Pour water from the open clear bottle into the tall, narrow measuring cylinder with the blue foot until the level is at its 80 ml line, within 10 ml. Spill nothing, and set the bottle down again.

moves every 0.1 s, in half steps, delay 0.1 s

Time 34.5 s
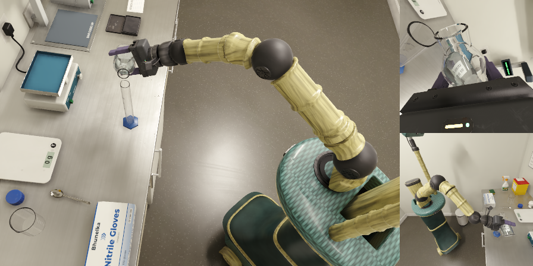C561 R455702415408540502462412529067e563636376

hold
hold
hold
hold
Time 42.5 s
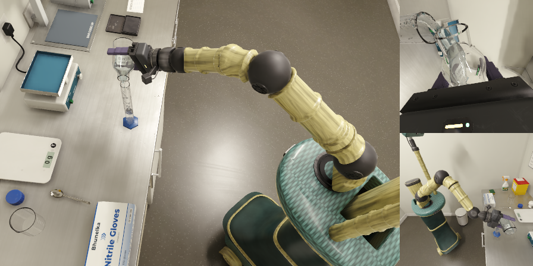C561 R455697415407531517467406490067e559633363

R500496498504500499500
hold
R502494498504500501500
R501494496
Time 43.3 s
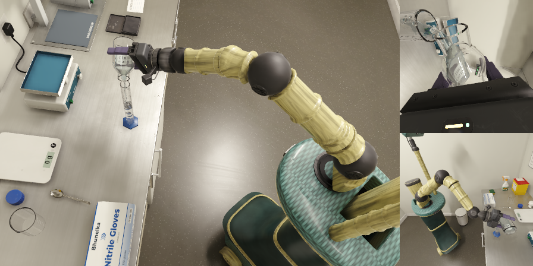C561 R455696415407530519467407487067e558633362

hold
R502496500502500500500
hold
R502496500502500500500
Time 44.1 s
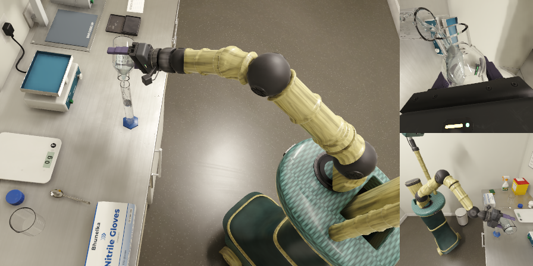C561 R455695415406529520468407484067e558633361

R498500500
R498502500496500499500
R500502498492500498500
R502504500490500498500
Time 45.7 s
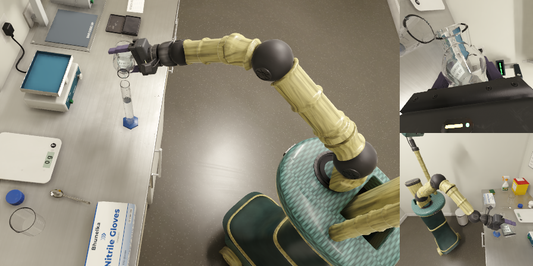C561 R455701416408539507463409520067e562635374

R503498496490500500500
R502500498494500499500
R502500502
R501498504
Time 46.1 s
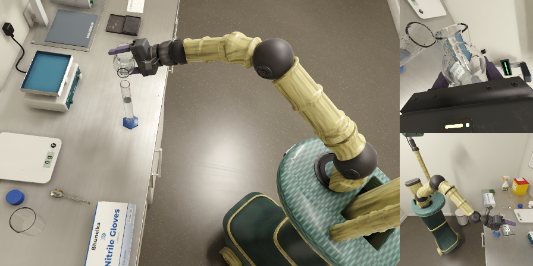C561 R455702415408540503462412529067e563636376

hold
hold
R508498500498502502500
R518496500493504503500
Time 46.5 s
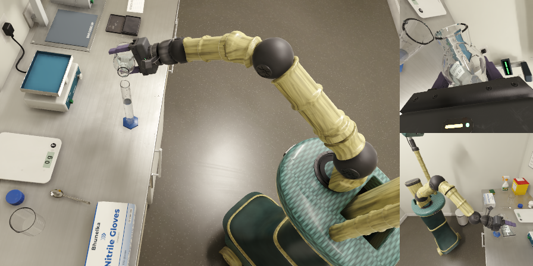C561 R455702416409540503462412529067e563636377

R539496498485508503500
R559500492476514505500
R571506484470516506500
R570510476468516508500
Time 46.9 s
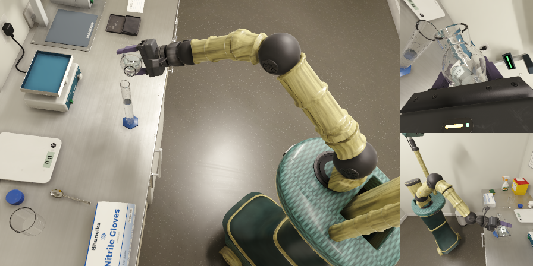C561 R461702416408539504465414538067e567631377

R564516467466514507500
R556520457464512507500
R546524446464510507500
R537526440464510507500
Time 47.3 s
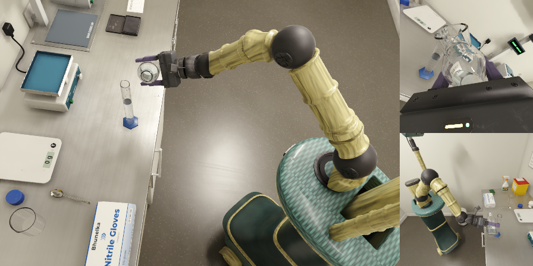C561 R476706409406535505477427564067e572625376

R531528431464508507500
R520532425462506506500
R507540420462504504500
R496544411462500504500
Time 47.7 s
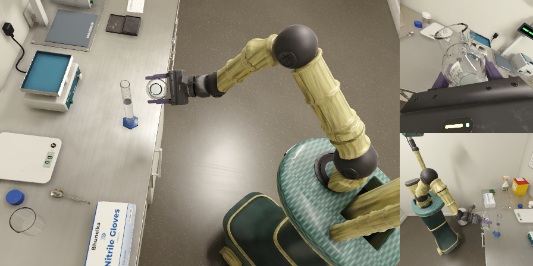C561 R483712395405531503485446583067e572625376

R489546406462498504500
R483548406463498502500
R478554410465498501500
R473558413467498499500
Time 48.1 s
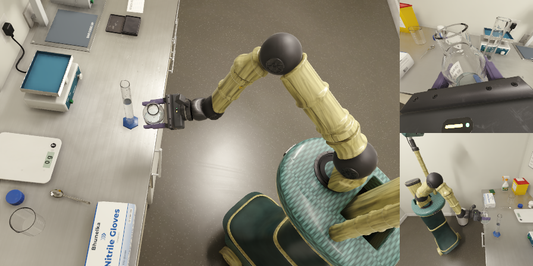C561 R481721378404528495486468594067e565633376

R470562418472498498500
R468564428474498499500
R473564443480498498500
R480562457486498499500e468564487
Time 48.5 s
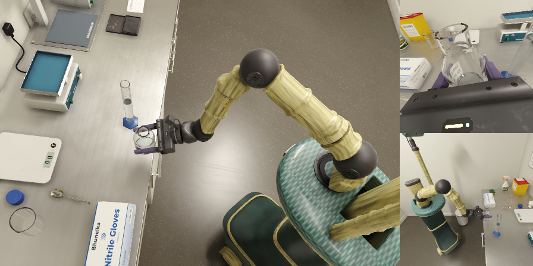C561 R475734360404527487484490598067e556647375

R488552471492498500500
R493544484498498500500
R498530491
R502516498
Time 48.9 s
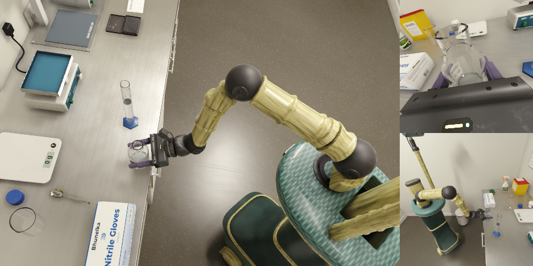C561 R470748351405526483483500598067e550659373

R502506502
R501500504
R501500504
hold
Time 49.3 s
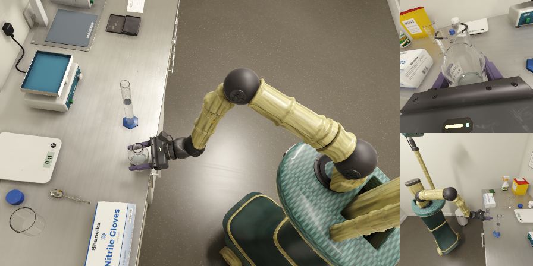C561 R471750351405526483483500598067e550661373

R500502502500500500532
R500502500
R500500498
hold
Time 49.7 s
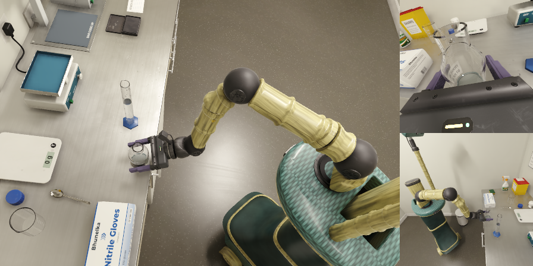C561 R471751352405525483483500599097e550662373

R501498496500500500511
R510496500
R524492503
R543484507
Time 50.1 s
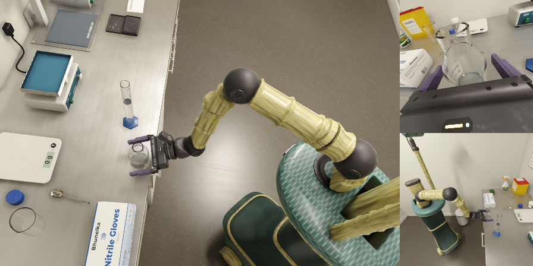C561 R471750351405526483483500598110e550661373

R565474510
R573468513
R571464513
R567458510
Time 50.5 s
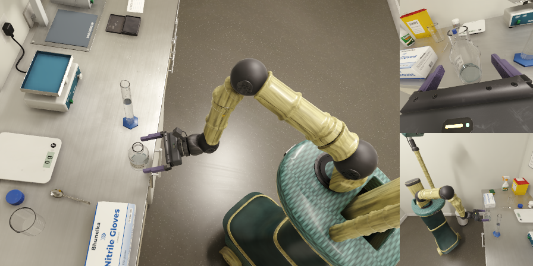C561 R484745354405526484483500599110e554654377

R563452509
R551456509
R536468505
R518482502
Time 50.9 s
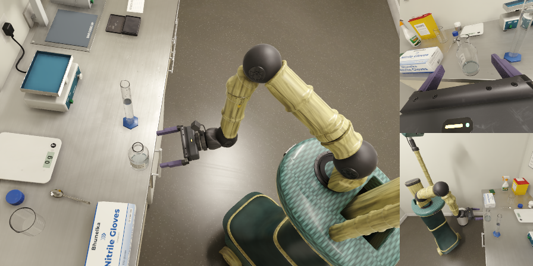C561 R497736356405526484483500599110e560644380

R506492501
hold
hold
R500500500
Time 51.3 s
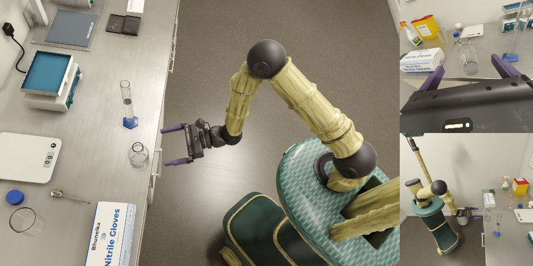C561 R499734356405526483483500598110e562642380

R499500504
R499500504
hold
hold
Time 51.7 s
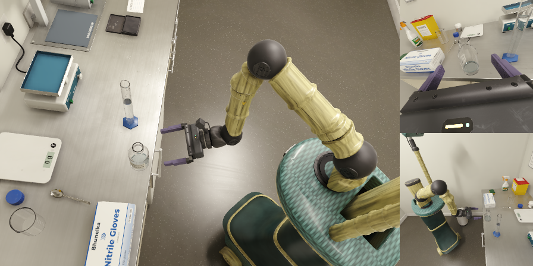C561 R499734356405526483483500599110e562642380

hold
hold
hold
hold
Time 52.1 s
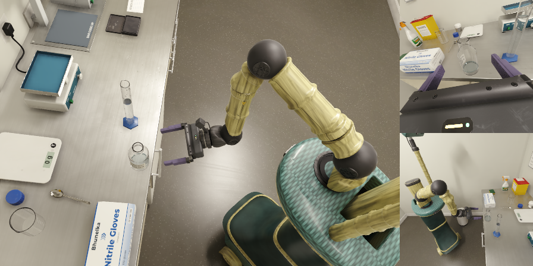C561 R499734357405526484483500599110e562642381

hold
hold
hold
hold
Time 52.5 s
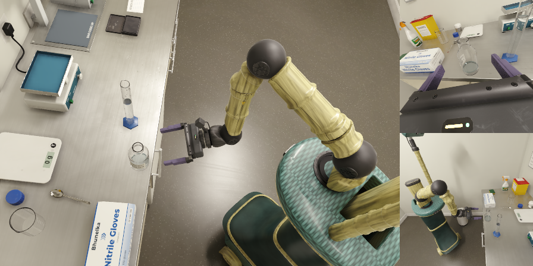C561 R499734357405526484483500599110e562642381

hold
hold
R499500496
hold
hold
hold
hold
hold
hold
R502498500
hold
R501500504
hold
hold
hold
hold
hold
hold
hold
hold
hold
hold
hold
R503498496
hold
R498500498
R498500498
hold
hold
hold
hold
hold
R502498500
hold
R502498500
hold
hold
hold
hold
hold
hold
hold
hold
hold
hold
hold
hold
R500498500
R498500500
hold
hold
hold
R500500500
hold
hold
hold
hold
R502498500
hold
hold
hold
hold
hold
hold
hold
hold
hold
hold
hold
hold
hold
hold
R498500498
hold
hold
hold
hold
hold
hold
hold
R504498501
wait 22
R501498496
hold
hold
hold
hold
R502500502
hold
hold
hold
hold
hold
hold
hold
R500498498
R498500498
R498500498
hold
hold
hold
hold
hold
hold
hold
hold
R502498500
done
